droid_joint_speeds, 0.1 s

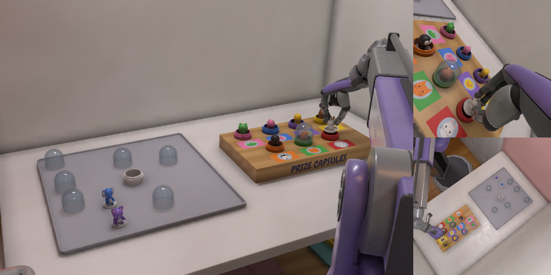R joints 76 87 264 34 -69 -67, 337 -742 99, 0 0 -100, 96 -29 0, 13, tips 15 31 121, 23 59 122, 6 58 122, -8 30 73, -17 31 65. Torso joints 641. Base. Camera 60 447 605, 44 -78 -43, -87 -49 0

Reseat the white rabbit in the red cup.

[0.00, 0.00, 0.000, 0.00, 0.00, 0.00, 1.00, 0.000, 0.000, 0.000, 0.000, 0.000, 0.000, 0.000, 0.000, 0.000, 0.001, -0.005, -0.014, 0.000, 0.000, 0.000, 0.000, 0.000, 0.000, 0.00]
